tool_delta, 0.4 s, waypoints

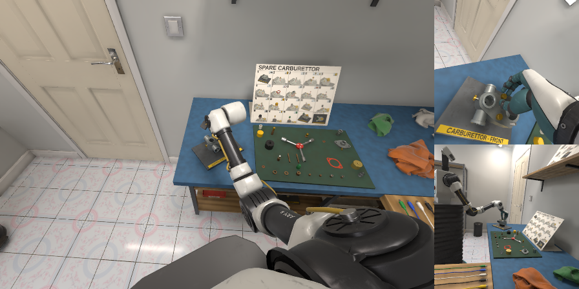R -6 588 571, -1 100 5, -46 -5 88, 15, tips 16 32 125, 24 62 125, 6 62 125, -10 40 65, -21 39 59. Base. Head -26 49. Camera 694, 0 76 65, 100 0 0

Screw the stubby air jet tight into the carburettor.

R498500501499506406502t499499500i500500501m500500500r500500500l500500500 B500500500 E501500
